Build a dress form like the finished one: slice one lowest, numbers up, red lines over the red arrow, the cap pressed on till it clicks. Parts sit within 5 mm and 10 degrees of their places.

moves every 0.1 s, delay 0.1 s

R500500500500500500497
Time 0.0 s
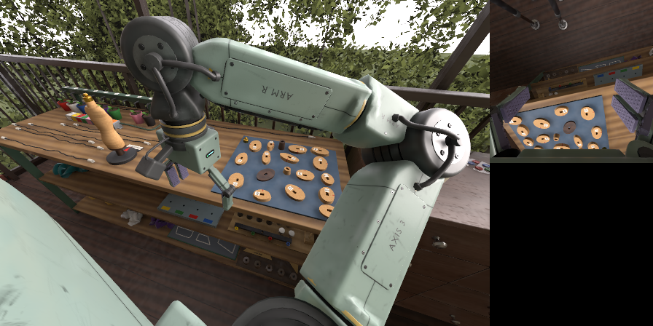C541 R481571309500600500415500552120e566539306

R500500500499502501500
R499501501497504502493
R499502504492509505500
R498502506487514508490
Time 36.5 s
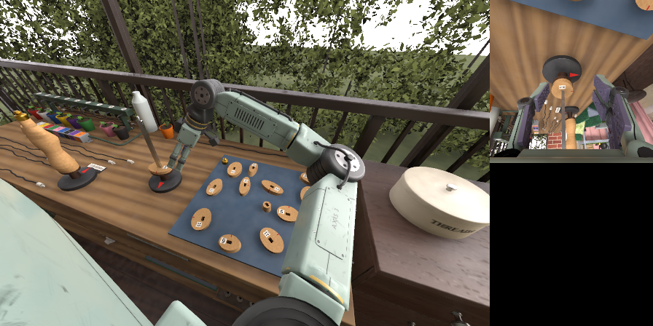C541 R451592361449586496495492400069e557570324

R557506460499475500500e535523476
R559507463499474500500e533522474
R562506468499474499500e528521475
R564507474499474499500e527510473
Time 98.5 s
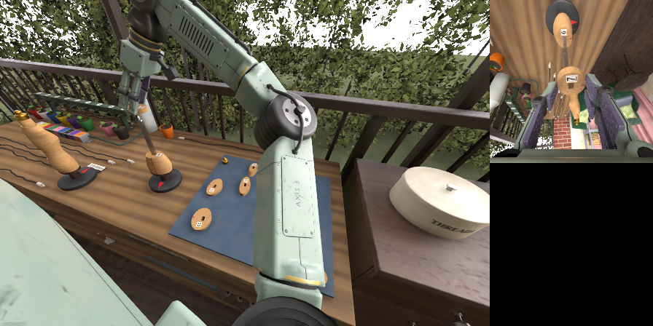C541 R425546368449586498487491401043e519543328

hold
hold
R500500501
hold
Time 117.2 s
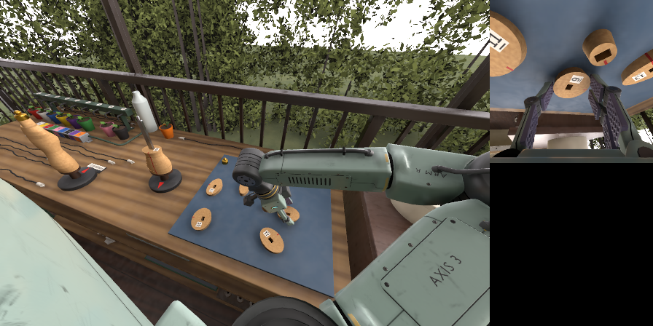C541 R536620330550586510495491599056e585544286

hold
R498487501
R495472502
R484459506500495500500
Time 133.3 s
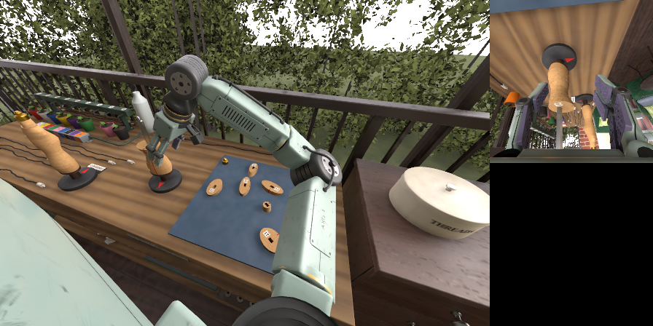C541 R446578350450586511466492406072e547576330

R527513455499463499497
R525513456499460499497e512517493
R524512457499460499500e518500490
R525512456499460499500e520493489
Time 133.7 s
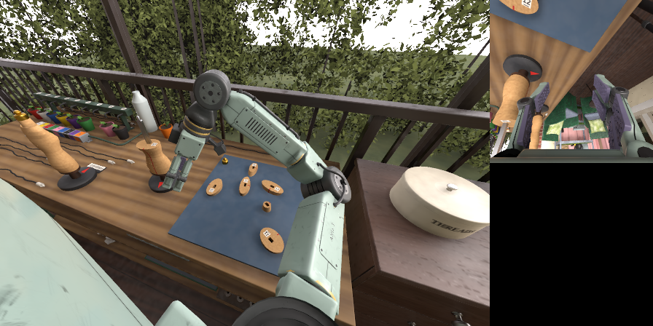C541 R458583331452586484518492402069e555587326

R525512457499461500500e516489490
R525512458499460500500e515487491
R526511459499461500500e509490494
R531512460500460499500
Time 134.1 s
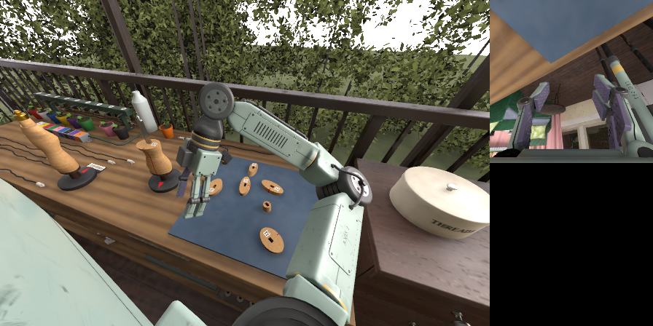C541 R469588313468586461568492427069e563583321

R535513465500460499497
R539514473499460499500
R544513481499459499500
R546512491499460500500e542414462
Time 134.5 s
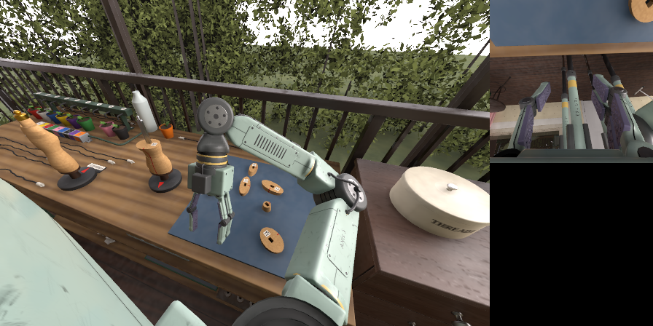C541 R484593300494587450596492475066e563588321

R549511499499460499500e544402456
R555511509500459499500e531427459
R554511517499460500500e518455467
R548514521500469500500e515467469
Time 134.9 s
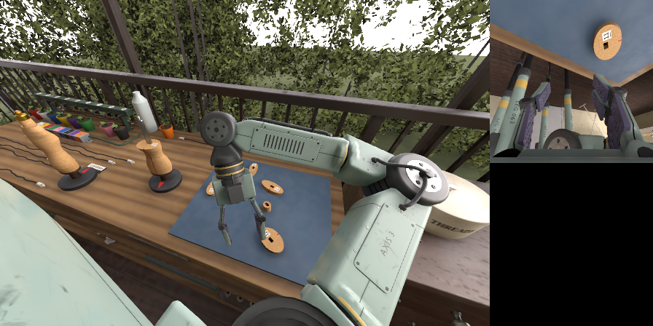C541 R505598301523586455594491532066e577562307

R544518520500477500500e515478471
R529523514501486500500e510487480
R513524508501494500500e503491491
R504516503501498500500e499495497
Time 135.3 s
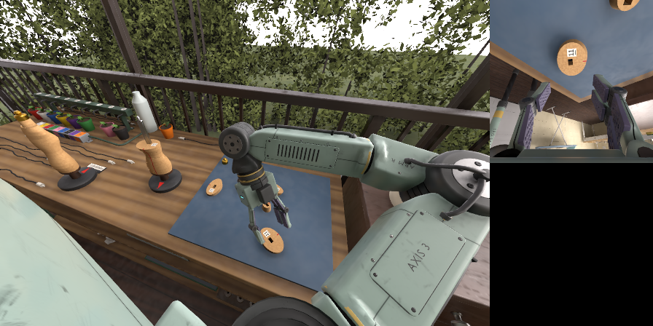C541 R521607308535586463582492557066e582552296

hold
hold
hold
R500511501500499500500
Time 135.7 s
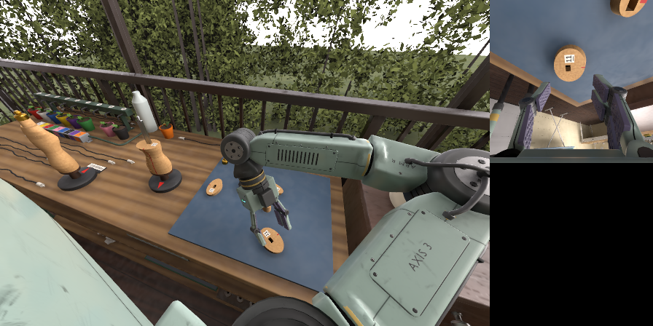C541 R522610309535586464581491558066e582550295

R500522501
R500524501e500511506
R499520501e500507504
R499512500
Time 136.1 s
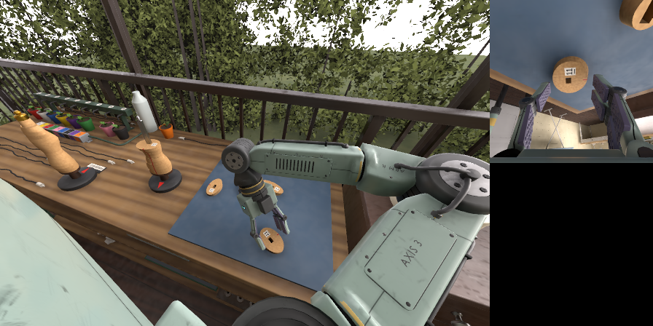C541 R522619309536586463581491559066e583555297

hold
hold
R500500500501500500486
hold
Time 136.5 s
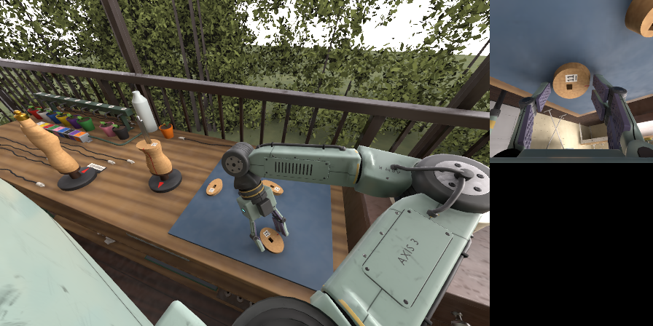C541 R521619309536586464580491559066e583555297

hold
hold
R500499500500500500493
hold
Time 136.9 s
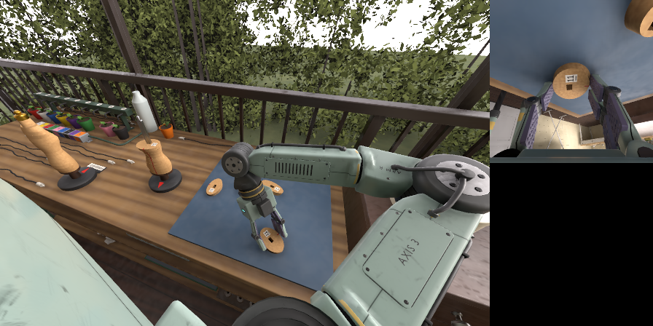C541 R521620309536586464580491559056e583555297

R500500500
hold
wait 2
R498487500
R495472501
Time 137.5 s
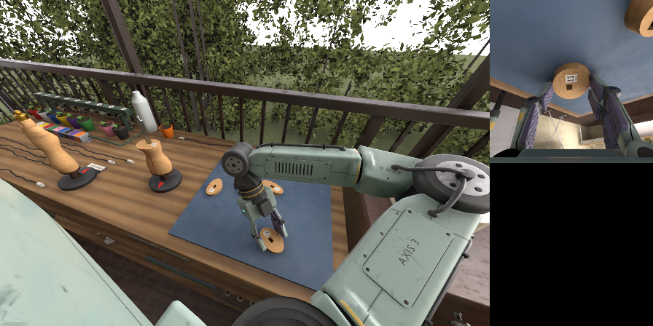C541 R521619309536586464580491559056e583555297

R484459503500504500500e487477504
R471453506499509500500e477469510
R458456508499517500500e470468515
R449460510500526500500e469480521
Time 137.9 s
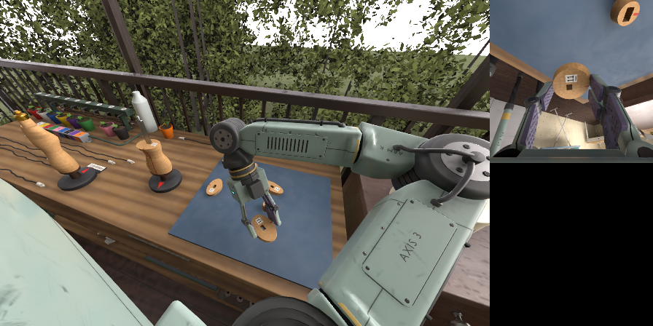C541 R513602311532586461585491551056e578546299

R447464513500533500500e475495523
R448465515500537501500e480504522
R451466517499538501500e484513522
R452466520499538501500e484514521
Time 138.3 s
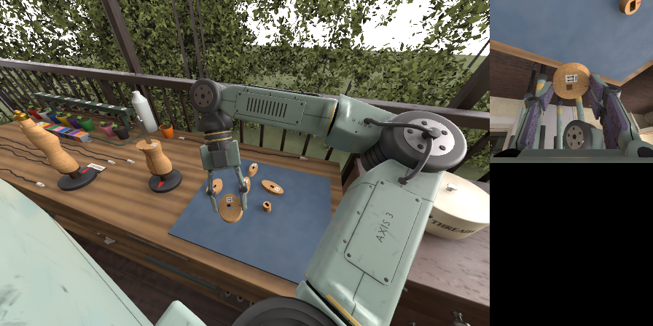C541 R491586316511587451599491506056e567542307

R454467523500538500500e484510518
R456466526500538500500e483509517
R456465529500539501500e482509517
R458466532500539501500e481506515
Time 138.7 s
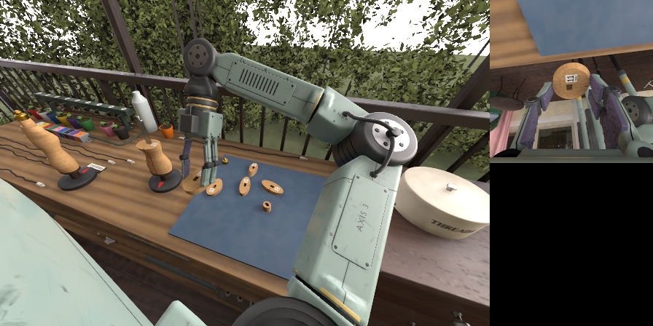C541 R469570328480586454585491447056e557547317

R460466534500539501500e480502513
R462466537500539500500e478499511
R464467539500539500500e478491507
R464467541501539501500e476488506
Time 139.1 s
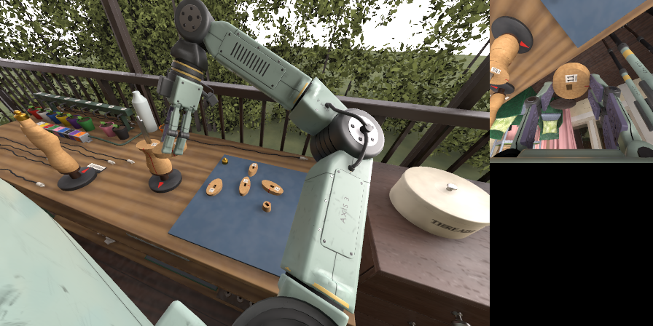C541 R455557340461586468550490414056e550547321

R462470543501538501500e470491508
R460476543501534501500e464490508
R455483542501528500500e454493510
R453489537501520500500
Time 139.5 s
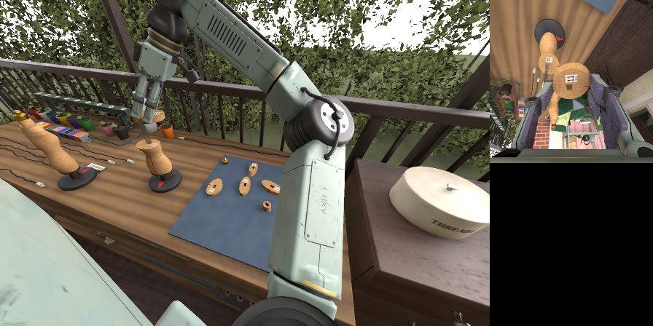C541 R439545358450586491502491400056e537542324

R460496529501512500500
R471499520
R486501510501502501500
R495501504
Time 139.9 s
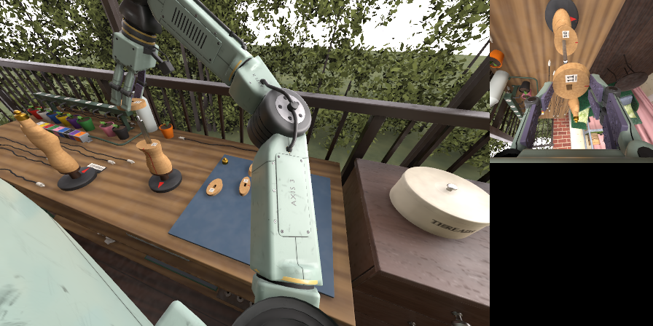C541 R424543368450586498488491401056e518540326

hold
hold
R501511500
R502522500
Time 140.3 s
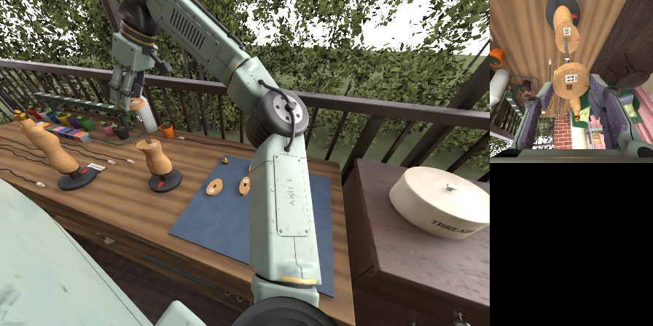C541 R424545368449586499487491401056e518541327

R501523500e512509504
R500519500
R500515499
R501515500
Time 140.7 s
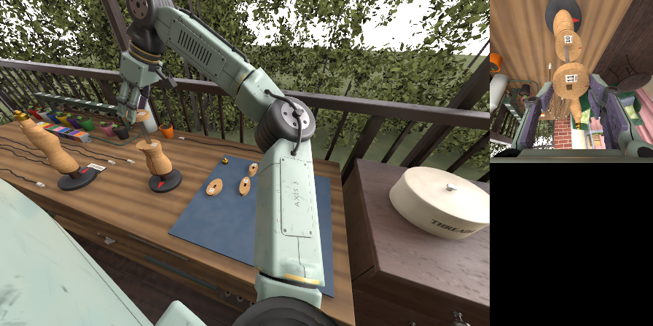C541 R424553368449586499487491401056e522544328

R501519501
R500526500500500499500
R500535500e511516504
R500540500e513518504
